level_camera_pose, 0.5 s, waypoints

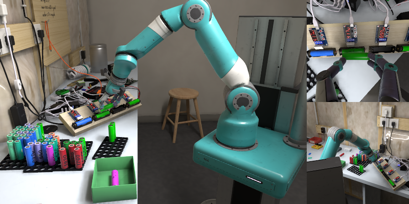R -176 339 916, -38 86 35, 63 -4 77, 47, tips 0 -33 122, 10 28 123, -10 28 123. Camera 427, 0 34 94, 100 0 0
R456585479462586535563496577047t500500500i500500500m500500500

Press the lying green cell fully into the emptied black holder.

R469586494469586541567489574032t500520496i500485497m500485497
